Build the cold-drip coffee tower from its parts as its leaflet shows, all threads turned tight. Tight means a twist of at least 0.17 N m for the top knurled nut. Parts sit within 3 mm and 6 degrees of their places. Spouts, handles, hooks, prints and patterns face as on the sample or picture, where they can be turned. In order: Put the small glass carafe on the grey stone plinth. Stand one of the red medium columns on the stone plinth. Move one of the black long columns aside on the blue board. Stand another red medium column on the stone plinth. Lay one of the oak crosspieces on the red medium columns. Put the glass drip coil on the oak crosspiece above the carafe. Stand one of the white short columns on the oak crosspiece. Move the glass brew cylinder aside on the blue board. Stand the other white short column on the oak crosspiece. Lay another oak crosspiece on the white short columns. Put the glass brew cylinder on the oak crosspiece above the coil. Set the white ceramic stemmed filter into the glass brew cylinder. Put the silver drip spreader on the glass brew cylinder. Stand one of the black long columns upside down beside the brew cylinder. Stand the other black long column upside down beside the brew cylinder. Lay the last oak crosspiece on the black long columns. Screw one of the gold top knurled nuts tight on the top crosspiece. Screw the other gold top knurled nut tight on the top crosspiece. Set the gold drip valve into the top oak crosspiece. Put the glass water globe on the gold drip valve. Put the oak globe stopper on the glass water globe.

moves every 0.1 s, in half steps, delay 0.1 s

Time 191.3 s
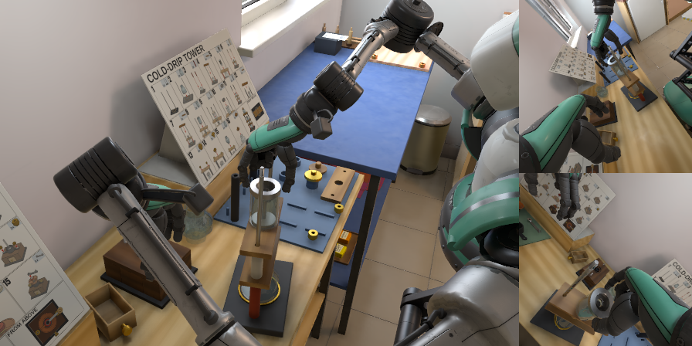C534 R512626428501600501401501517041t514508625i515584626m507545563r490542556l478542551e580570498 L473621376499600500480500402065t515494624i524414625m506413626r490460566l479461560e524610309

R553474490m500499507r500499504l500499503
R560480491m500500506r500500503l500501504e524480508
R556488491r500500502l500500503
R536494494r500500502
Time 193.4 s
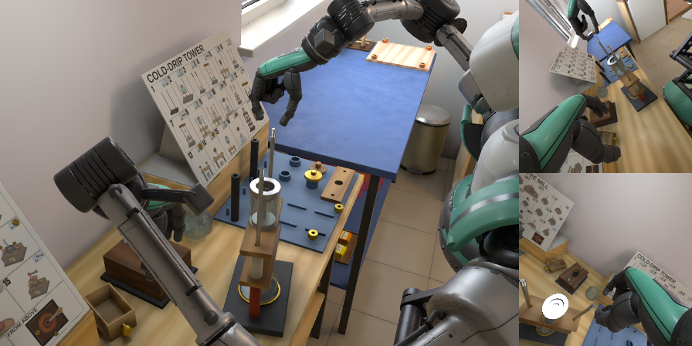C534 R512603451492599490407496536016t516525623i516567624m507544573r490540565l478539559e596568509 L473621376499600500480500402065t515494624i524414625m506413626r490460566l479461560e523611309

R479560572482534513500r500500501l500500501e531538530
R478578566482532513500e526540526
R477586561482532513500e518544522
R477592561482532513500e513546518
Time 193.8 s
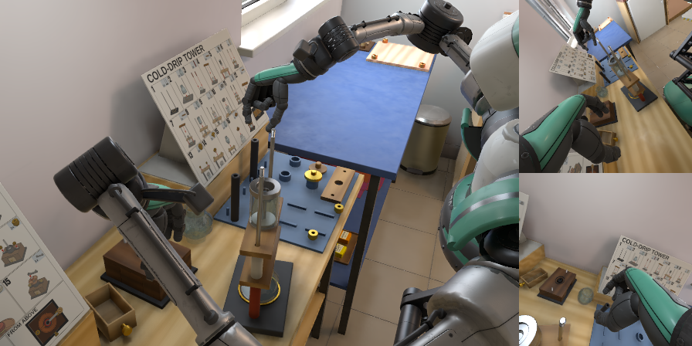C534 R507616465479596481418494557021t515522624i516572626m506544574r490540566l478539560e603576516 L473621376499600500480500402065t515494624i524414625m506413626r490460566l479461560e524610309

R477594561482532513500
R477592561482532513500
R477590561482532513500
R479590560484532512500
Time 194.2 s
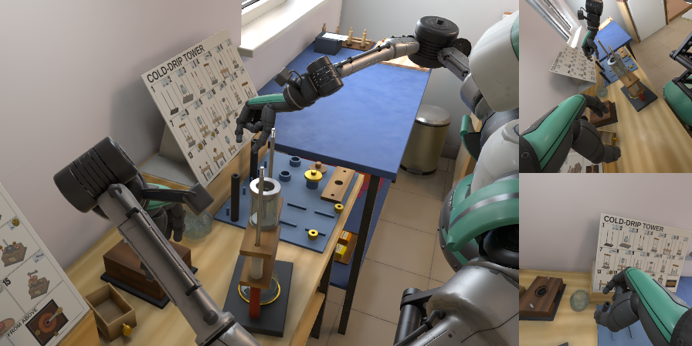C534 R502635477465590475434495575021t515522624i516572626m506544574r490540566l478539560e606586519 L473621376499600500480500402065t515494624i524414625m506413626r490460566l479461560e523611309

R480588555484530512500e494540501
R482582547486526511500e493532500
R486570537489522509500
R492552524493514504500
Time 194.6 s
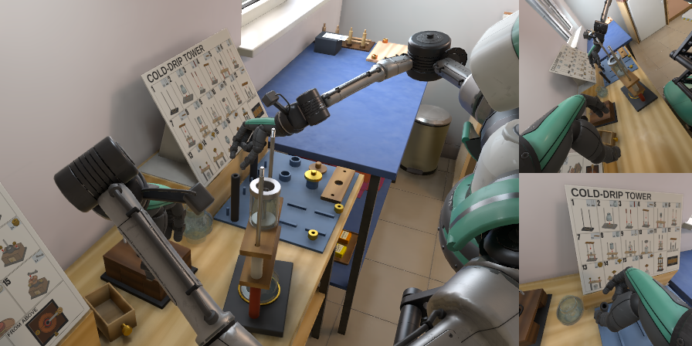C534 R497653488453584474451500587021t515522624i516572626m506544574r490540566l478539560e605595520 L473621376499600500480500402065t515494624i524414625m506413626r490460566l479461560e523610309

R496534512497508502500
R499516506
hold
R500500500
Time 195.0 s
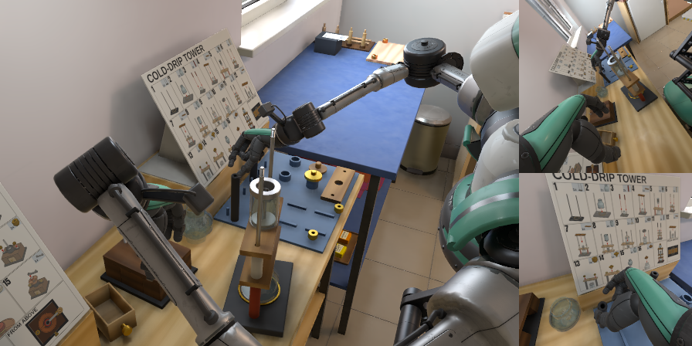C534 R496659491450583474455501589021t515522624i516572626m506544574r490540566l478539560e604599520 L473621376499600500480500402065t515494624i524414625m506413626r490460566l479461560e523610309

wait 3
R500502500
R500506500
R499514498498500501500
R501520497
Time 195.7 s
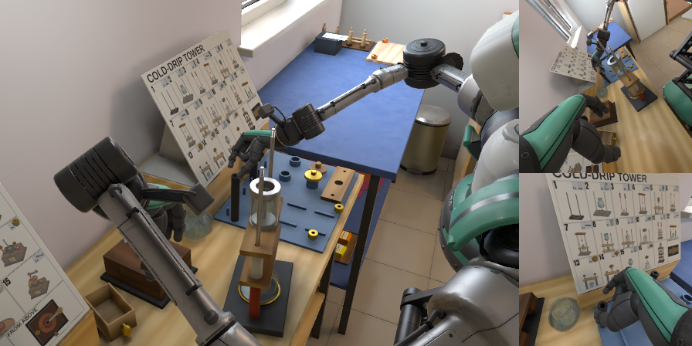C534 R496660491450583474455501589021t515522624i516572626m506544574r490540566l478539560e604599520 L473621376499600500480500402065t515494624i524414625m506413626r490460566l479461560e523610309

R502524499
R500524500
R500516500
R500508500
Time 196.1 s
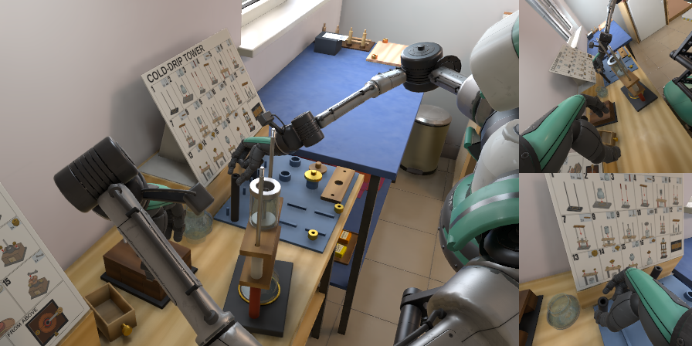C534 R496665491450582474455501589021t515522624i516572626m506544574r490540566l478539560e604602520 L473621376499600500480500402065t515494624i524414625m506413626r490460566l479461560e523610309

R500502500
hold
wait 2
Rt500506500i500494500
R500500500
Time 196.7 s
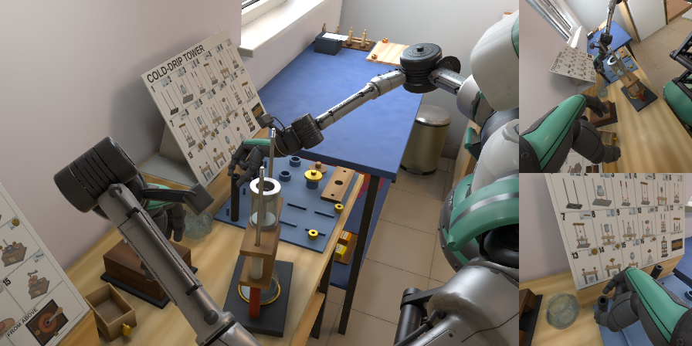C534 R496666491450582474455501589020t515522624i516571626m506544574r490540566l478539560e603602519 L473621376499600500480500402065t515494624i524414625m506413626r490460566l479461560e523610309

R500502500t500506500i500493500
Rt500505500i500493500
Rt500504500i500493500
R502500499t499504500i500493500
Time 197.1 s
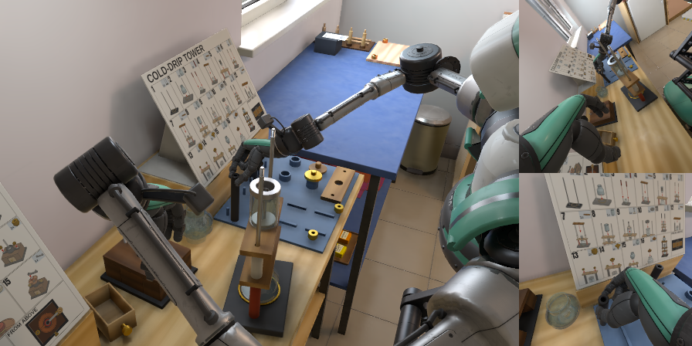C534 R496666491450582474455501589009t515529625i516563626m506544574r490540566l478539560e603602519 L473621376499600500480500402065t515494624i524414625m506413626r490460566l479461560e523610309

Rt500504499i500494498m500500499
Rt501509497i502491496m500500497r500500497l501501498
Rt501514495i502487494
Rt501513496i502488496m500500497r500500497l501500497
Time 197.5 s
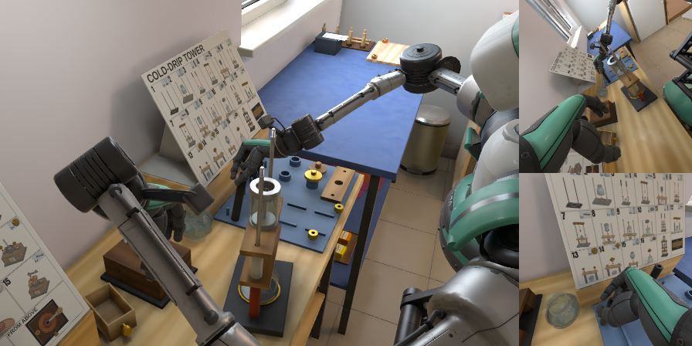C534 R496666491450582474455501589000t516535623i517554624m506544573r490540565l479539559e603603519 L473621376499600500480500402065t515494624i524414625m506413626r490460566l479461560e523610309

Rm501500497r500500497l501500498
Rt499496503i499505504m500500503r500500503l500499502
Rt499498503i499503503
Rt500500502i500500502
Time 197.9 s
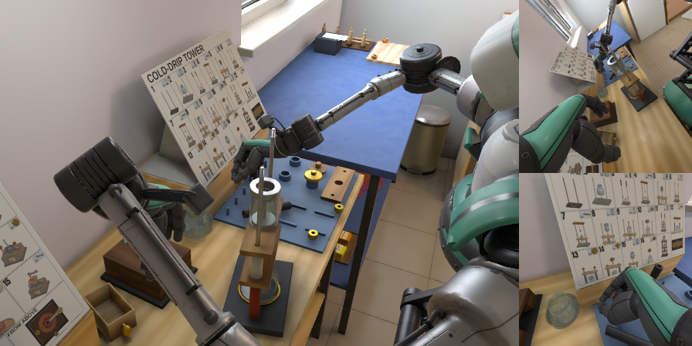C534 R496666491450582474455501589000t515538623i517553625m506544572r490540564l479539558e603603519 L473621376499600500480500402065t515494624i524414625m506413626r490460566l479461560e523610309

Rt500505500i500496500m500500501
Rt500504499i500497499
Rt500508498i501492498m500500499r500500499l500501499
Rm500500497r500500497l501500497
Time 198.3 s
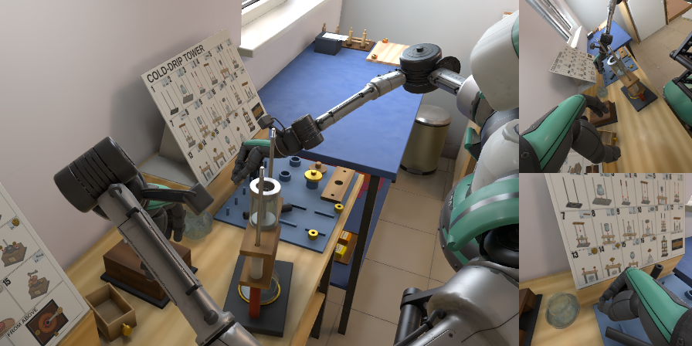C534 R496666491450582474455501589000t515539625i517550625m506544574r490540566l479539559e603603519 L473621376499600500480500402065t515494624i524414625m506413626r490460566l479461560e523610309

Ri501496499l501500497
Rm500500497r500500498
R500500500501500497500t500500499i500501500m500500499l500501500
R500502500503500493500t500489500i499511501m500500502r500500501l500500501
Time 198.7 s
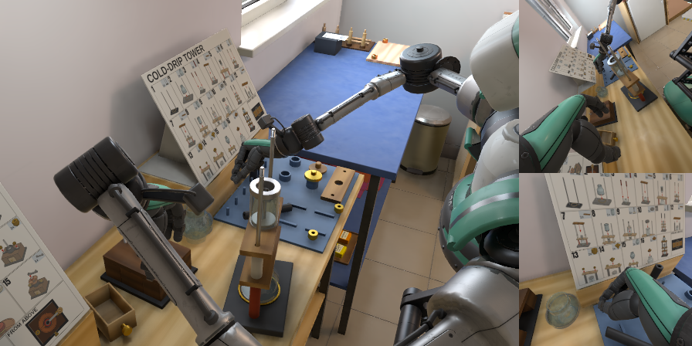C534 R496666491450582474455501589000t515541624i517552626m506544571r490540563l479539557e603603519 L473621376499600500480500402065t515494624i524414625m506413626r490460566l479461560e523610309

R502504499506498487500t500482500i498522501m500500504r500500502l500500502
R503508498508498479500t500483500i498518499e472482489
R502510496511498472500i499510499r500500502l500500502
R502512496513496468500
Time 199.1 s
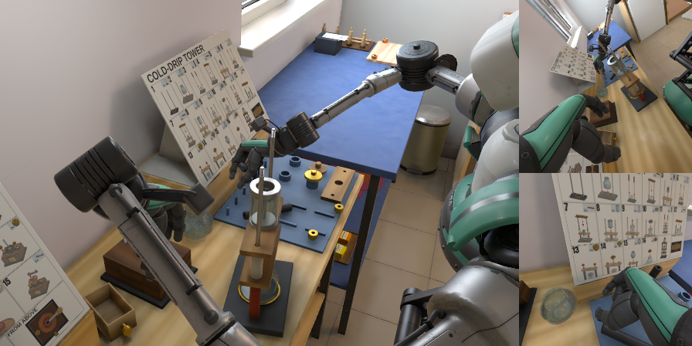C534 R497668490460589477455503589019t515524624i515570626m506544574r490540565l479539558e600601518 L473621376499600500480500402065t515494624i524414625m506413626r490460566l479461560e523610309

R502514496514496465500
R502514496513496464500
R503516493513496464500
R503516493513496464500
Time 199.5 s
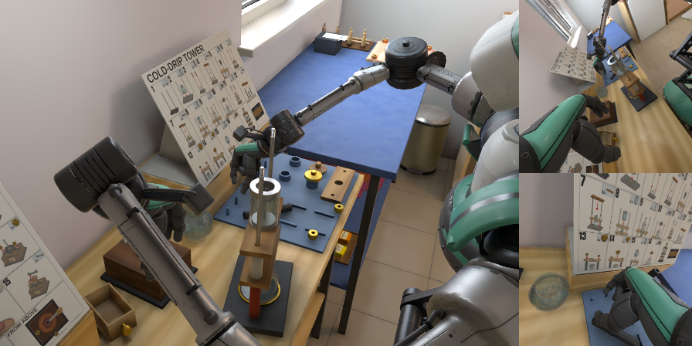C534 R498671490484597485453506588022t515521624i515572626m506544574r490540566l479539560e592598514 L473621376499600500480500402065t515494624i524414625m506413626r490460566l479461560e523611309

R502516496513496464500
R502514496513496464500
R502516496514496465500e450496458
R503516493514496465500
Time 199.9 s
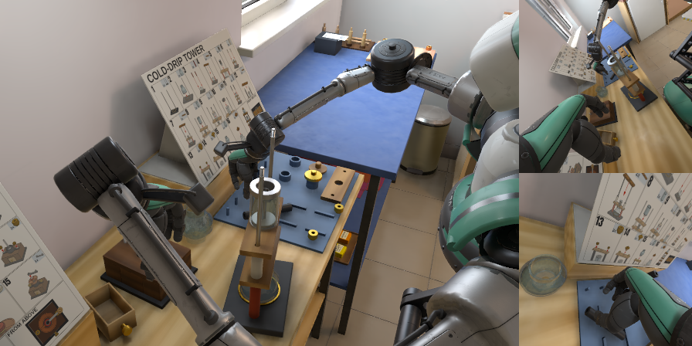C534 R500675489510599493452510587022t515521624i515572626m506544574r490540566l479539560e582597507 L473621376499600500480500402065t515494624i524414625m506413626r490460566l479461560e523611309

R501516494515496464500
R503518493514496463500
R504520495513496464500
R502522496512496466500
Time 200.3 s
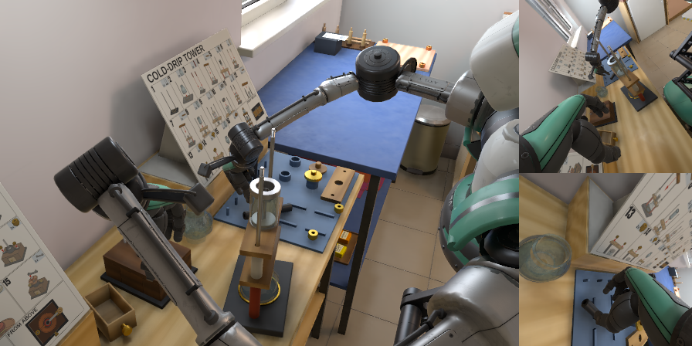C534 R501678489535594504453514587022t515521624i515572626m506544574r490540566l479539560e572599497 L473621376499600500480500402065t515494624i524414625m506413626r490460566l479461560e524610309

R502522496511496472500
R502522496510496478500
R503522498506498487500
R502520499503500493500
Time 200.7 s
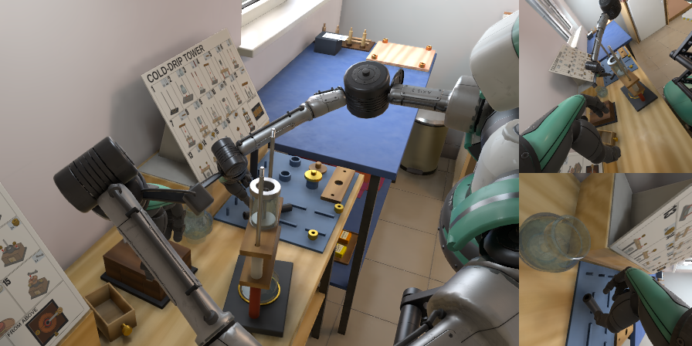C534 R502682488552585511454517587022t515521624i515572626m506544574r490540566l479539560e565604487 L473621376499600500480500402065t515494624i524414625m506413626r490460566l479461560e523610309

R500514500
R500506500502500499500
hold
hold
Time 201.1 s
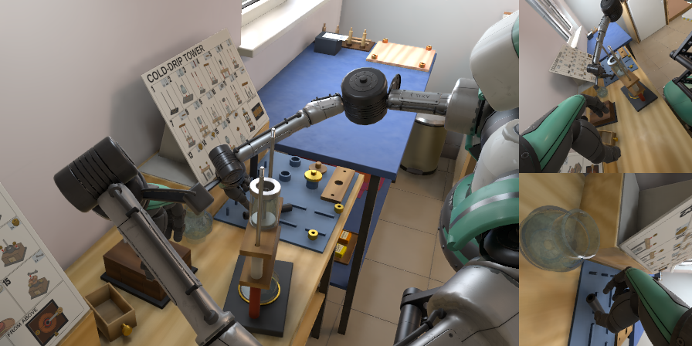C534 R502685488554583512454517587022t515521624i515572626m506544574r490540566l479539560e563606484 L473621376499600500480500402065t515494624i524414625m506413626r490460566l479461560e524610309

hold
R501502502
R503506501
R504514500499498503500
R503522498
